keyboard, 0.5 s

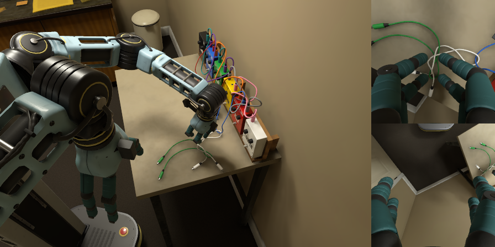R -141 443 231, 0 100 0, 23 0 97, 112, tips 19 -66 131, 19 66 131, -19 66 131, -19 -66 131. L 15 785 575, -16 98 14, 69 1 73, 15, tips 19 15 131, 19 -15 131, -19 -15 131, -19 15 131. Base. Camera 888, -3 78 62, 100 4 0

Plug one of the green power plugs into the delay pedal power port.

L> d3 f9 w1 k2 e13 l2
